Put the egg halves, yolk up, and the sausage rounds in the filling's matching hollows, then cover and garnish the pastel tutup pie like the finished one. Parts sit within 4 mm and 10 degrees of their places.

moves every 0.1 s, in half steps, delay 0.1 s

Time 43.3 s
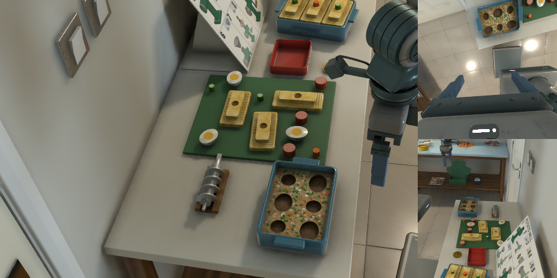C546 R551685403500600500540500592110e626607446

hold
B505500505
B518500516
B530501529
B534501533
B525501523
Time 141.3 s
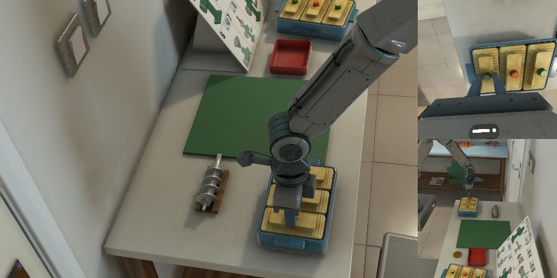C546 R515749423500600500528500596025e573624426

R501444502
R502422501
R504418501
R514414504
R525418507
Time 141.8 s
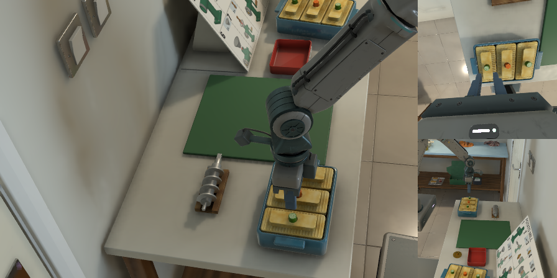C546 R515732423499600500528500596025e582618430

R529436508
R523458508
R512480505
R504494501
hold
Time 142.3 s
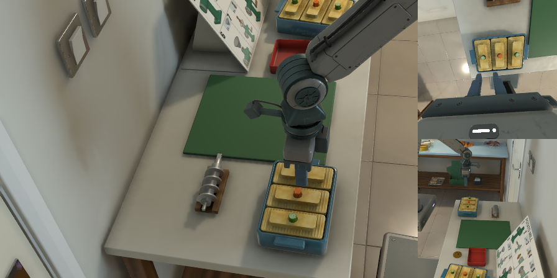C546 R521720425499600500528500596025e594612437

hold
hold
hold
hold
hold
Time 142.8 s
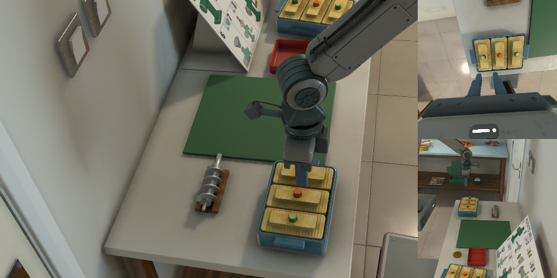C546 R521720424500600500528500596025e594612437

hold
hold
hold
hold
hold
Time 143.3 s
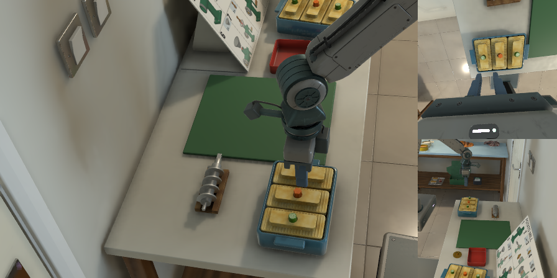C546 R521720424500600500528500596025e594612437

done
